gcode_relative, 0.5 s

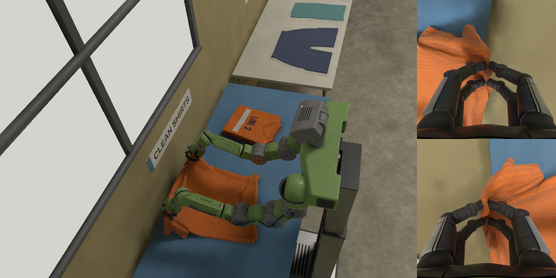R 755 -165 1011, 53 1 -85, -84 14 -53, 0, tips 18 -10 144, 18 5 142, -18 8 143, -18 -8 143. L 755 223 1012, 53 0 -85, 84 14 53, 0, tips 18 9 143, 18 -6 142, -18 -9 143, -18 7 143. Base. Camera 26 977 2710, 30 -58 -76, -94 -31 -13

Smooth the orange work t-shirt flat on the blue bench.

T1 G91 G1 X-0.5 Y0.5 Z-16.8 A-0.3 B0.5 C0.0 S0.0
T2 G91 G1 X0.0 Y0.4 Z-16.2 A0.0 B0.4 C0.0 S0.0
